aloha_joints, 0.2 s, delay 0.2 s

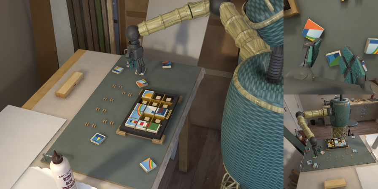R joints 110 58 58 93 -79 -75 -33, 778 -444 1002, -1 1 -100, 89 -45 -1, 60. Torso joints 716. Base. Camera 86 961 2073, 34 -70 -63, -92 -38 -8
[1.927, 1.016, 1.011, 1.618, -1.382, -1.315, -0.581, 0.53, 0.716, 0.000, 0.000, 0.000]

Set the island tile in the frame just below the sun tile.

[1.853, 0.964, 1.054, 1.331, -1.344, -1.335, -1.352, 0.53, 0.717, 0.000, 0.000, 0.000]
